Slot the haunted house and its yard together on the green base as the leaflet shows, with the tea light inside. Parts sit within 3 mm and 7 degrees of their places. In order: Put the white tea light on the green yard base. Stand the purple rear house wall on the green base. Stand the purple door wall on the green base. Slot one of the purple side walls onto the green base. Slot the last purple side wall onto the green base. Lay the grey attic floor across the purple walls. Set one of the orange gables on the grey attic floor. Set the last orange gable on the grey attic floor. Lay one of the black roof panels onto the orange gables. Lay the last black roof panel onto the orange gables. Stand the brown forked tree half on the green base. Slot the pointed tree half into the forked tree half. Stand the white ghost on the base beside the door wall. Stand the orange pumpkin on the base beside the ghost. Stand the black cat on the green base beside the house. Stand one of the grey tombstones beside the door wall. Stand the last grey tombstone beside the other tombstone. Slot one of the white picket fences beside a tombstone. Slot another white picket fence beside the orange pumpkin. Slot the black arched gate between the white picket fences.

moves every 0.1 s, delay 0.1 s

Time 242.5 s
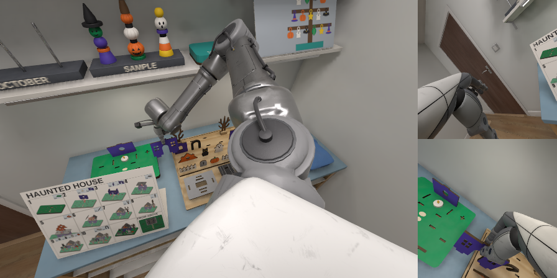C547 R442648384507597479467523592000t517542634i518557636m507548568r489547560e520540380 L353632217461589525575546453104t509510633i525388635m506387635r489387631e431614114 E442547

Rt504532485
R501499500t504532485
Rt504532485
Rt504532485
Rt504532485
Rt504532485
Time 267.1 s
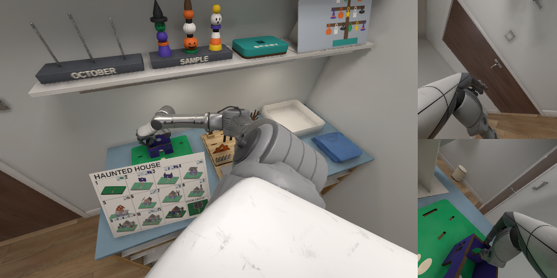C547 R414667396481597517406488468004t516537634i518565635m507549569r489546562e526602366 L353632217461589525575546453104t509510633i525388635m506387635r489387631e431614115 E442547

R508475500500502501500m500499507r500499506e512487507
R519476501499506501500m500500506
R532481504498510502500
R544487508497513503500r500500501
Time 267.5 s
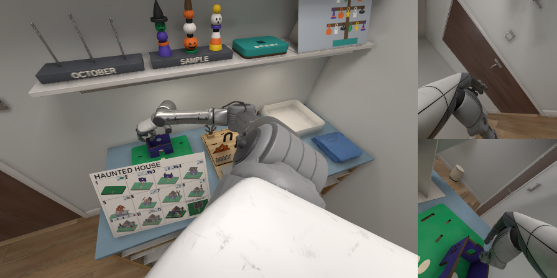C547 R418658397481597518405487472008t516533634i517568635m507547577r489543570e533597368 L353632217461589525575546453104t509510633i525388635m506387635r489387631e432614114 E442547

R551494511496516503500m500500501
R553498512496517503500
R553500512497517503500
R553501511497517503500
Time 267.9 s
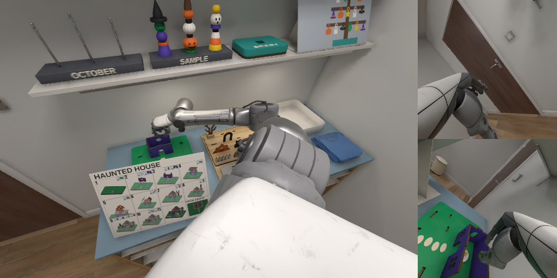C547 R438655401481597517402482494008t516533634i517568635m507547580r489543571e552595365 L353632217461589525575546453104t509510633i525388635m506387635r489387631e431614114 E442547

R553502511496517503500
R553502511496517503500
R554502512497517502500e536509472
R554502512497518501500
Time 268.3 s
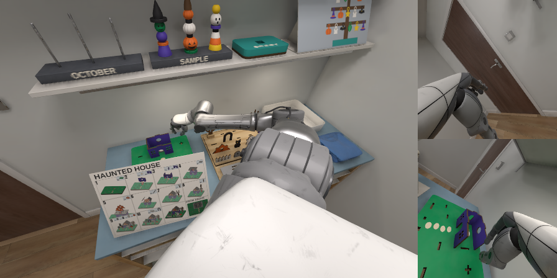C547 R460655406481597517404478519008t516533634i517568635m507547580r489543571e571596356 L352632217461589525575546453104t509510633i525388635m506387635r489387631e431614115 E442547

R553502512496518501500
R553502512496518501500
R554502512496518500500
R554502512496518500500
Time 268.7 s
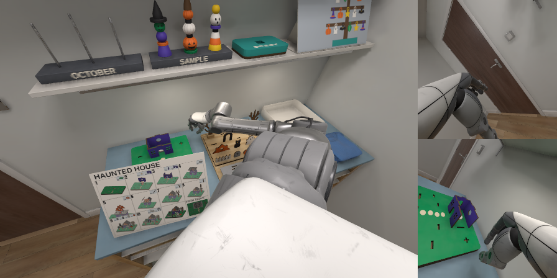C547 R482656411483597516413478544008t516533634i517568635m507547580r489543571e584598344 L352632217461589525575546453104t509510633i525388635m506387635r489387631e431614115 E442547

R553501511496517500500
R554501512497518500500
R554502512497518499500
R554501512497517499500
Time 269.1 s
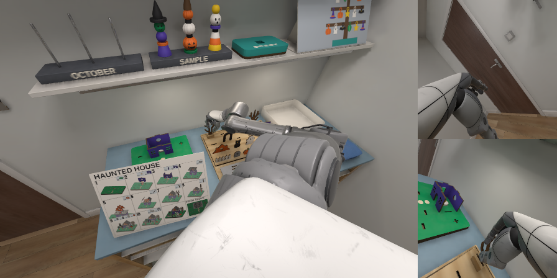C547 R505656416486598514428480566008t516533634i517568635m507547580r489543571e594599334 L352632217461589525575546453104t509510633i525388635m506387635r489387631e430614115 E442547

R553500512497516499500
R553500513497514499500
R554499513497513499500
R554497514498511498500
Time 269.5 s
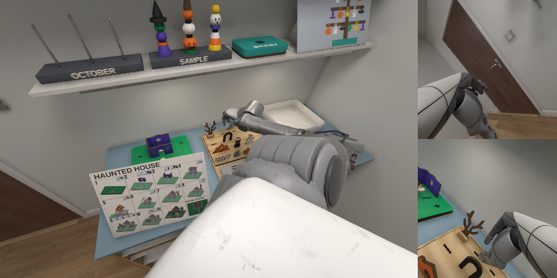C547 R527657422489599512444484582008t516533634i517568635m507547580r489543571e600597327 L352632217461589525575546453104t509510633i525388635m506387635r489387631e430614115 E442547

R552496515498510498500
R551494515499508498500
R552494515499507498500
R551493515499505498500
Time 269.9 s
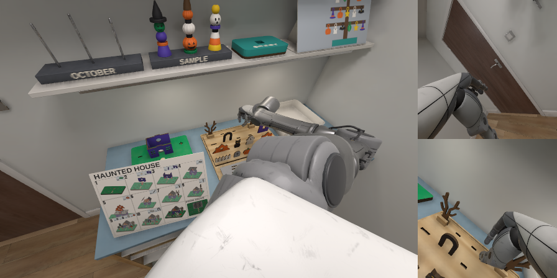C547 R550655429493599510457488589008t516533634i517568635m507547580r489543571e605590325 L352632217461589525575546453104t509510633i525388635m506387635r489387631e430614115 E442547

R551493516499505498500
R551494516499505498500
R549496515499504498500
R546498514499504498500
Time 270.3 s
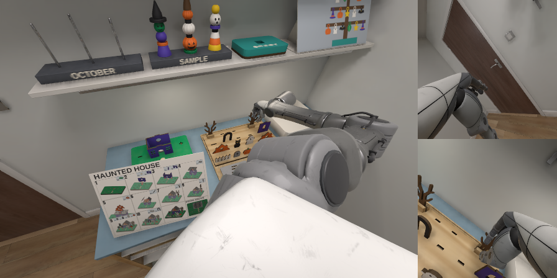C547 R572653436495600508463491593008t516533634i517568635m507547580r489543571e607579328 L352632217461589525575546453104t509510633i525388635m506387635r489387631e430614115 E442547

R536504511
R523511507500502499500
R511512503
R504509500500501499500
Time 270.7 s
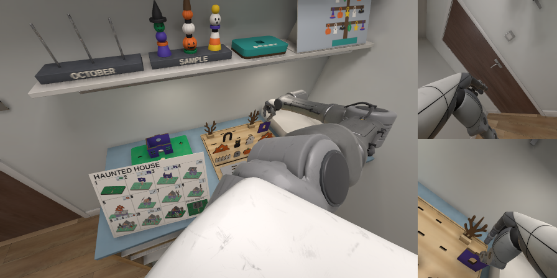C547 R587656441497600507467492594008t516533634i517568635m507547580r489543571e606576332 L352632217461589525575546453104t509510633i525388635m506387635r489387631e430614115 E442547

R501504499
hold
hold
hold
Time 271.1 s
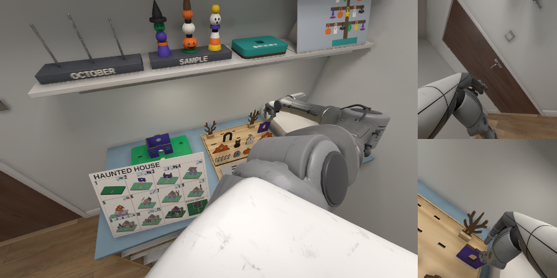C547 R588659441498600507468493594008t516533634i517568635m507547580r489543571e605578333 L352632217461589525575546453104t509510633i525388635m506387635r489387631e430614115 E442547

hold
hold
R499499498
hold
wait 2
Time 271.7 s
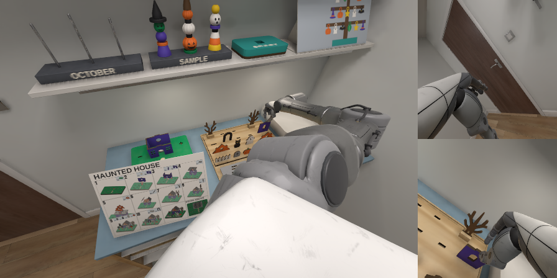C547 R588659441498600507468493594008t516533634i517568635m507547580r489543571e605578333 L352632217461589525575546453104t509510633i525388635m506387635r489387631e430614115 E442547

R500509498
R499518498
R499520498
R500516499
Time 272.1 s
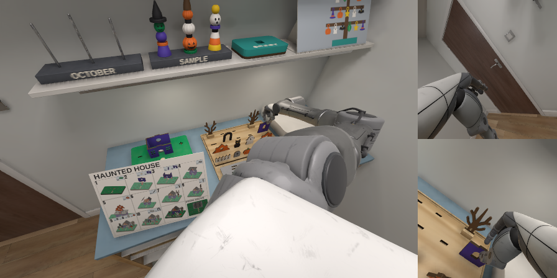C547 R588664440497600507468493594008t516533634i517568635m507547580r489543571e604581333 L352632217461589525575546453104t509510633i525388635m506387635r489387631e430614115 E442547

R500509499
hold
hold
hold
R501499499t500502500
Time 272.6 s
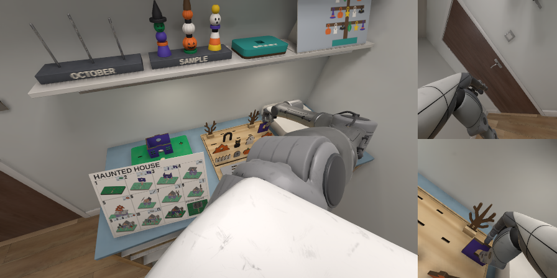C547 R588668440498600507468493594008t516533634i517568635m507547580r489543571e602584334 L352632217461589525575546453104t509510633i525388635m506387635r489387631e430614115 E442547

R501500499t501505500i500496500
hold
Rt501505500i501496500
Rt501504500i501496500
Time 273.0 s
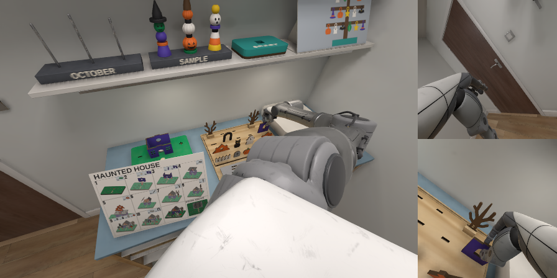C547 R588668440498600507468493594002t516538634i517565635m507547580r489543571e602584333 L352632217461589524575546453104t509510633i525388635m506387635r489387631e430614115 E442547

Rt500504500i500496500
Rt501504500i500496500
Rt501504500i500496500
Rt500506498i501494498
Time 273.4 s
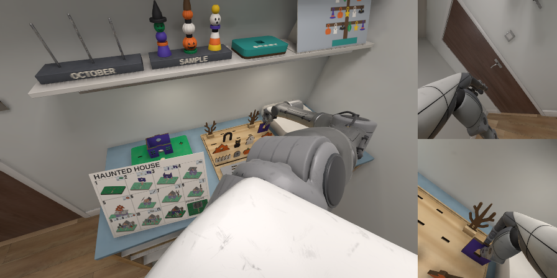C547 R588668440498600507468493594000t517541635i517561636m507547580r489543571e602584334 L352632217461589524575546453104t509510633i525388635m506387635r489387631e430614115 E442547

R500497499t501517493i503482492m500500497r500501498
R500489499t503528487i506472486r500500497
R500478499t503530485i506471485m500500496r500500497
R500465498498500503500t503530485i506471485m500500497r500500497
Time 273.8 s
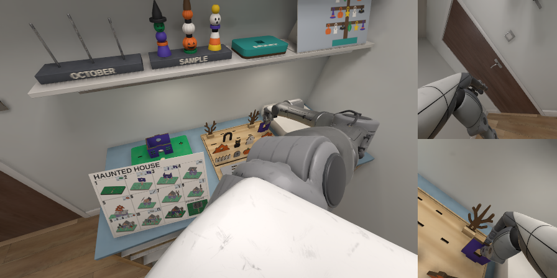C547 R588665440498600507468493594000t517543634i518559635m507547577r489543569e602583333 L352632217461589524575546453104t509510633i525388635m506387635r489387631e430614115 E442547

R500455498496499506500t503530486m500500497r500500497
R496449497495498509500t503529486m500500497r500500497
R490449495494496512500t503529486m500500497r500501497
R480456491494492513500t503530486m500500497r500501497
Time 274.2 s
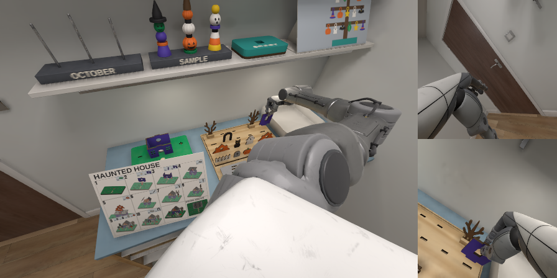C547 R587647440488599501467495594000t517544634i518559635m507548573r489543565e607573333 L352632217461589525575546453104t509510633i525388635m506387635r489387631e430614115 E442547

R471466487495489513500t503530486m500500497r500501497
R465479484497487512500t503530486m500500497
R461490482498486512500t503529486m500500497r500501498
R459499481499486511500t503529486m500501498
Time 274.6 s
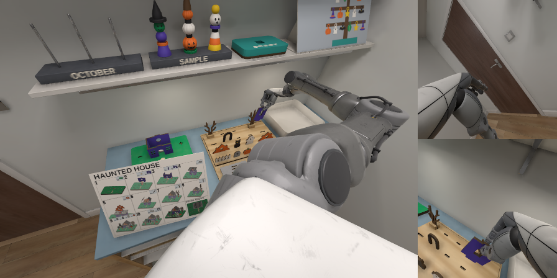C547 R573635434472596493453493588000t517544634i518559635m507548570r489545562e608571331 L352632217461589525575546453104t509510633i525388635m506387635r489387631e430614115 E442547

R456504480500485510500t503529486r500502499
R453507478502485508500t503529486m500501499e495518499
R451508477504484505500t503529486
R451507476506484503500t503529486
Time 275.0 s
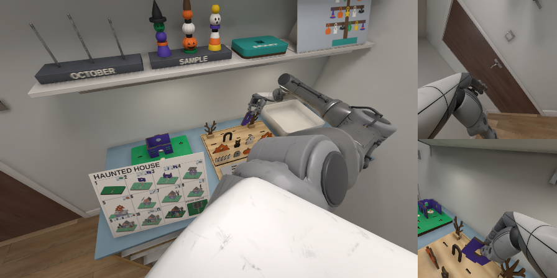C547 R554637425463592487437485576000t517544634i518559635m507549568r489547560e606579330 L352632217461589524575546453104t509510633i525388635m506387635r489387631e430614115 E442547

R450507477506485503500t503529486
R450508477506485503500t503529486
R451508477506485503500t503529486e491515504
R451508477506485503500t503529486
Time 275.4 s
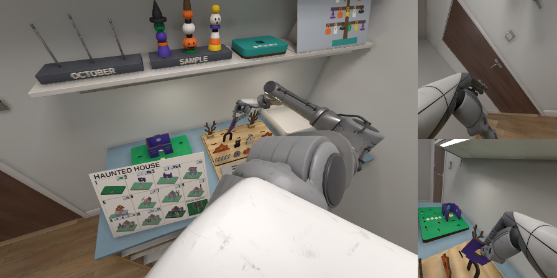C547 R533641416463592487422477558000t517544634i518559635m507549568r489547560e604586330 L352632217461589524575546453104t509510633i525388635m506387635r489387631e430614115 E442547

R451507478506485503500t503529486
R450507481506484503500t503529486
R450506483506484503500t503529486
R448505487506484503500t503529486
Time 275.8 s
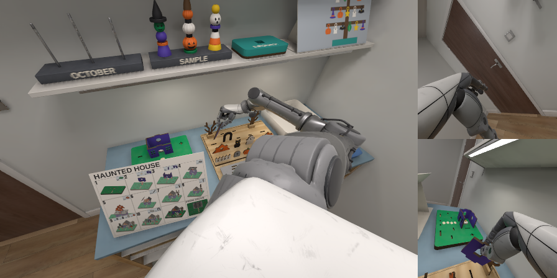C547 R512644408463592487412470536000t517544634i518559635m507549568r489547560e598592333 L352632217461589524575546453104t509510633i525388635m506387635r489387631e430614115 E442547

R448505490506484504500t503529486e471515521
R447504494507484504500t503529486
R448502498507484504500t503529486
R448501502506484503500t503529486
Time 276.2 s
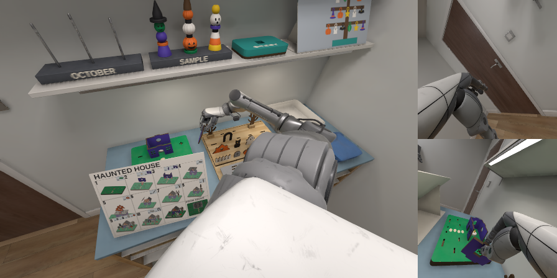C547 R489647405462591486408463512000t517544634i518559635m507549568r489547560e586599342 L352632217461589524575546453104t509510633i525388635m506387635r489387631e430614115 E442547

R448501504506485503500t503529486
R448503506507485503500t503529486
R449506507507485503500t503529486
R453514506507486503500t503529486
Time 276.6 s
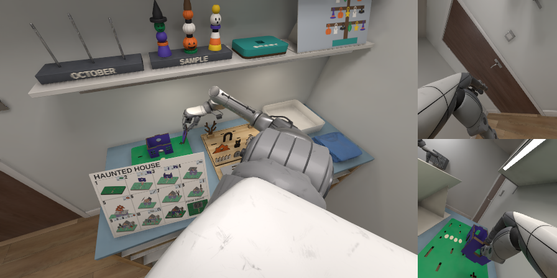C547 R467649407461591486410459486000t517544634i518559635m507549568r489547560e566605353 L352632217461589524575546453104t509510633i525388635m506387635r489387631e431614115 E442547

R459521505506488503500t503529486
R473527503504492501500t503529485i506470484
R487527501502497500500t503529485
R497518499501499500500t502529486
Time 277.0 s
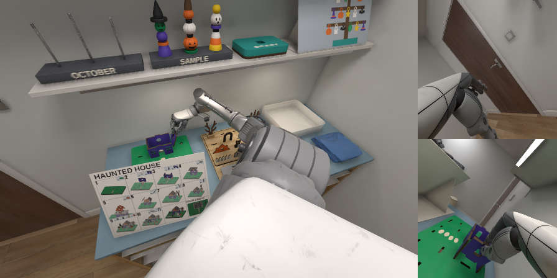C547 R452659409460590485415457470000t517544634i518559635m507549568r489547560e544609358 L353632217461589524575546453104t509510633i525388635m506387635r489387631e431614114 E442547

R501508499501500500500t503529486
Rt503529486
R501500499t503529486
R500500499t503529486
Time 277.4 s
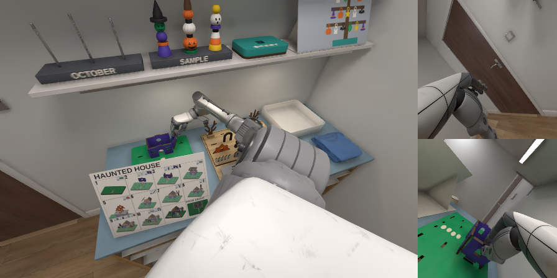C547 R451663409460590486415457469000t517544634i518559635m507549568r489547560e540611358 L353632217461589525575546453104t509510633i525388635m506387635r489387631e431614115 E442547

Rt503529486
Rt503529486
Rt503529486
Rt503529486
Rt503529486
R499501498t503529486
R495506497500501500500t503529486
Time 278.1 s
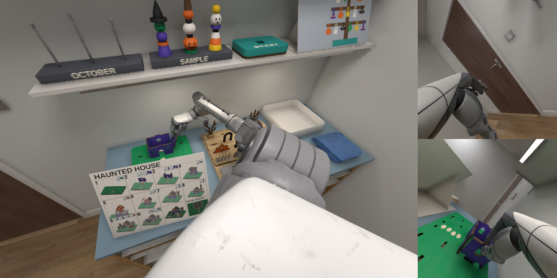C547 R451663409460591486415458469000t517544634i518559635m507549568r489547560e540611358 L353632217461589525575546453104t509510633i525388635m506387635r489387631e431614115 E442547

R495508496500502500500t503529486
R499506498t503529486
R503503499t503529486
R503500500501500499500t503529486
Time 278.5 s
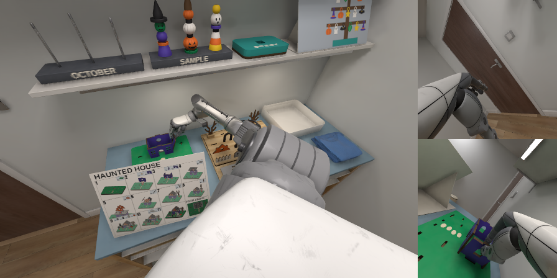C547 R450666409460591486414458471000t517544634i518559635m507549568r489547560e539612357 L353632217461589525575546453104t509510633i525388635m506387635r489387631e431614115 E442547

R500498499502500495500t502529486
R494496497504500490500t502529486e502491507
R490496495506500486500t502529486
R488497494506500486500t502529486
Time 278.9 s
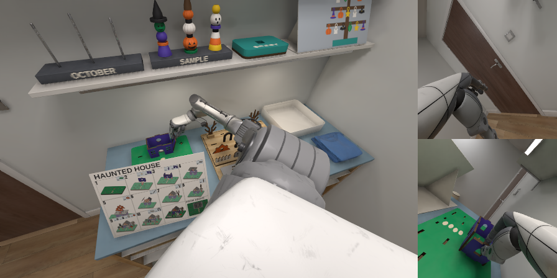C547 R449666409467594489411465470000t517544634i518559635m507549568r489547560e540611358 L352632217461589525575546453104t509510633i525388635m506387635r489387631e431614114 E442547

R489498494505500488500t502529486
R491500495504500490500t502529486
R494500497502500493500t502529486
R498500498501500497500t502529486
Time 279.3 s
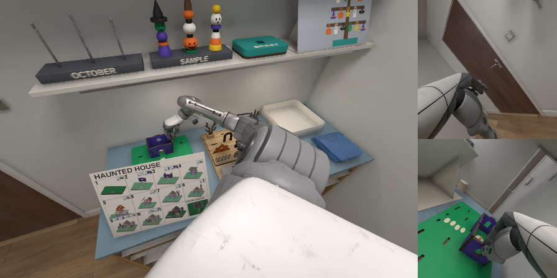C547 R445666407485599496407484468000t517544634i518559635m507549568r489547560e538607361 L353632217461589525575546453104t509510633i525388635m506387635r489387631e431614115 E442547

R500499499t502529486
Rt502529486
Rt502529486
Rt502529486
Rt502529486
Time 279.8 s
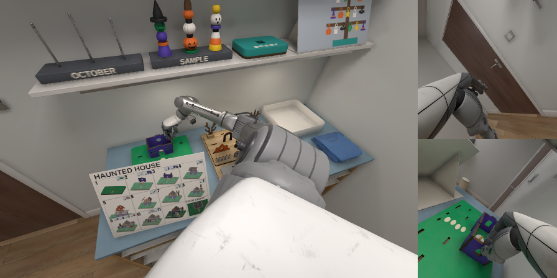C547 R445667407487599497406487468000t517544634i518559635m507549568r489547560e537607362 L353632217461589525575546453104t509510633i525388635m506387635r489387631e431614115 E442547

R498499498501500498500t502529486
R495499497502500494500t502529486
R494500497503500493500t502529486
R497501498t502529486
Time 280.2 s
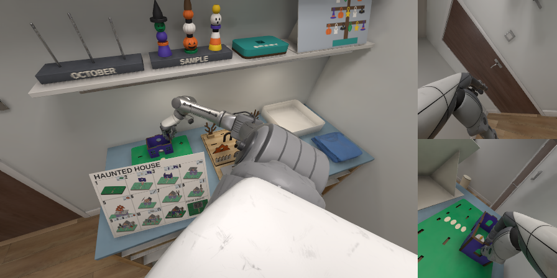C547 R443667407493600498406493468000t517544634i518559635m507549568r489547560e536607362 L353632217461589525575546453104t509510633i525388635m506387635r489387631e431614114 E442547

Rt502529486
R501500499t502529486
Rt502529486
Rt502529486
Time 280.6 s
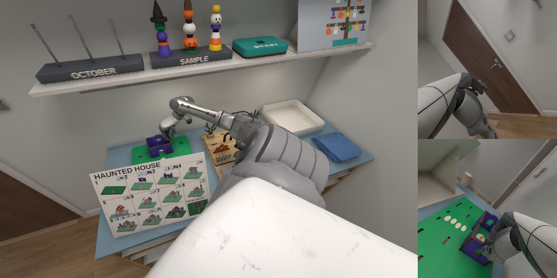C547 R443667406495600500406495468000t517544634i518559635m507549568r489547560e535606363 L353632217461589525575546453104t509510633i525388635m506387635r489387631e431614115 E442547

Rt502529486
Rt501515494i503484493
R501499499t500499500i500499500
Ri500501500
hold
Rt500500499i500501500
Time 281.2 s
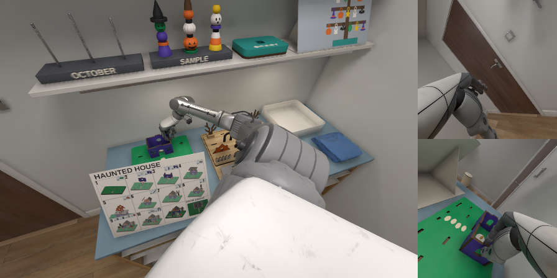C547 R443667406495600499406495468000t517541634i518560635m507549568r489547560e535606363 L353632217461589525575546453104t509510633i525388635m506387635r489387631e431614115 E442547

hold
R501498499t499495500i499504500m500500501
R501496499t498490500i498510499m500501504r500498505
R501490499t498487501i498513500m500498507
R501480499t498488500i499512500m500498508r500499506
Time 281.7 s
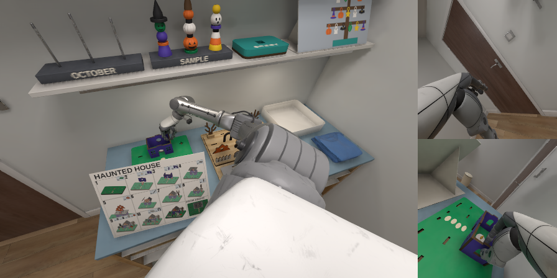C547 R443667406495600500406495468005t516537634i517565635m507549569r489546561e535606363 L353632217461589525575546453104t509510633i525388635m506387635r489387631e431614114 E442547

R506473498500502500500t498489500i500511500m499499506r500499506
R516473495500506499500t498490500i500510500m499500502r500499505
R528480492499511499500t499491500i500508500m500500502r500499504
R537490489499515500500m500500502
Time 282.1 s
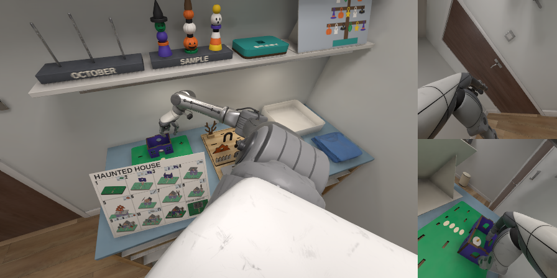C547 R446658405495600500404496471026t514522634i516581635m507548577r489544569e542603364 L353632217461589525575546453104t509510633i525388635m506387635r489387631e431614114 E442547

R542500487499517500500m500500503
R544506487499517499500
R544508488499518499500
R543509487499518499500
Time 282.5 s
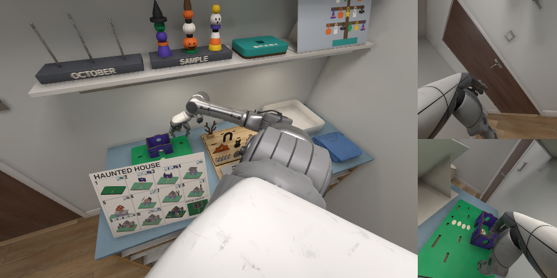C547 R463656401496600500400496495034t513516634i516585635m507547580r489544571e562602357 L352632217461589525575546453104t509510633i525388635m506387635r489387631e431614115 E442547

R543510486499518499500
R543510486500517499500
R543509486500517499500
R542509484500518499500
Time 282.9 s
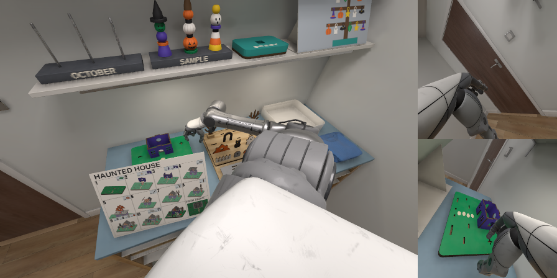C547 R481660396497600500402498521034t513516634i516585635m507547580r489544571e580603344 L352632217461589525575546453104t509510633i525388635m506387635r489387631e431614115 E442547

R541509481500518499500e527515455
R540508479500518499500e523517452
R538508477500518499500e519516450
R537508475500518499500e516515448
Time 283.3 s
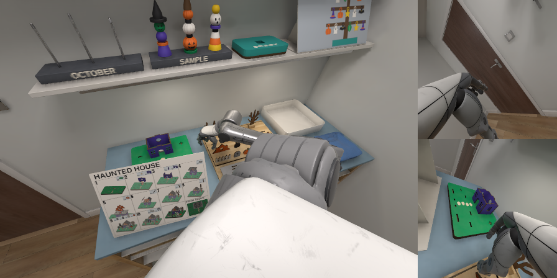C547 R498663388498600500411498546034t513516634i516585635m507547580r489544571e592608326 L352632217461589525575546453104t509510633i525388635m506387635r489387631e430614115 E442547

R536507473500518499500e512515445
R535507471500518498500e509515443
R534507468500518499500e505513441
R533507468500517499500e502511439
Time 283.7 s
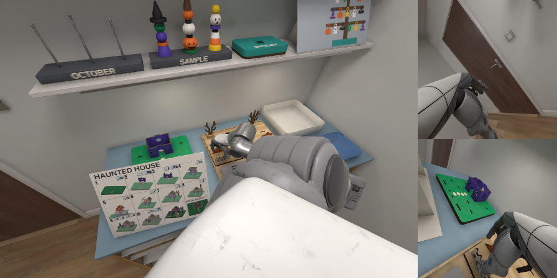C547 R513666378499600501427499568034t513516634i516585635m507547580r489544571e598614303 L352632217461589525575546453104t509510633i525388635m506387635r489387631e430614115 E442547

R534506468500517499500e498509438
R533507468499518499500
R532508468499518500500
R532509469500518500500
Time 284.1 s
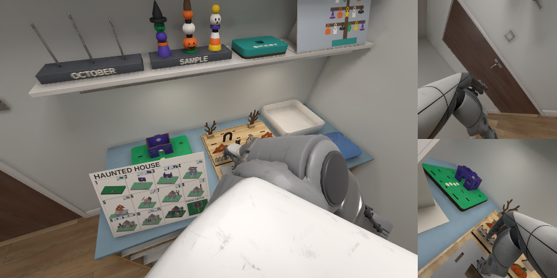C547 R527669364500600501447499585034t513516634i516585635m507547580r489544571e598618277 L352632217461589525575546453104t509510633i525388635m506387635r489387631e430614115 E442547

R527511474500515499500e489498452
R519514482500510499500e497494472
R511514490499505499500e501495488
R504511496e500499496
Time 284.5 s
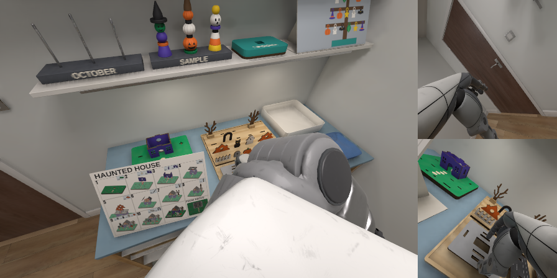C547 R539673354500600501466499594034t513516634i516585635m507547580r489544571e595617257 L352632217461589525575547453104t509510633i525388635m506387635r489387631e430614116 E442547

R502506500e499500499
R500502501500500500500e499500500
hold
R500500500
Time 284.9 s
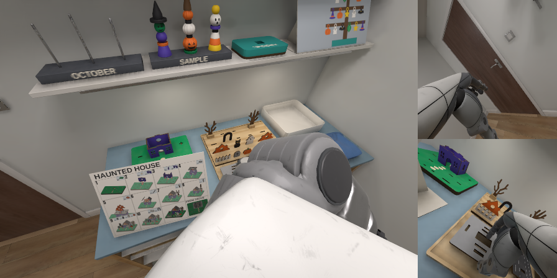C547 R540676353500600500468500595034t513516634i516585635m507547580r489544571e594617255 L352632217461589525575546453104t509510633i525388635m506387635r489387631e430614115 E442547

hold
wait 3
R501501501
hold
hold
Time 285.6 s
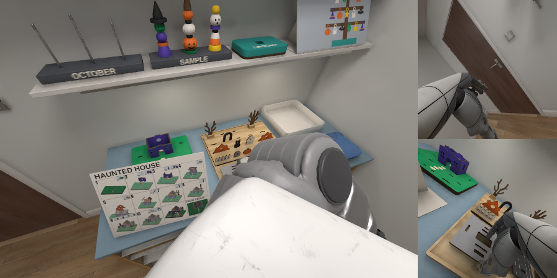C547 R540677353500600500468500595034t513516634i516585635m507547580r489544571e594617256 L352632217461589525575546453104t509510633i525388635m506387635r489387631e430614116 E442547

hold
R501508501
R501516502
R501519502e500502504
R500516501e506498507
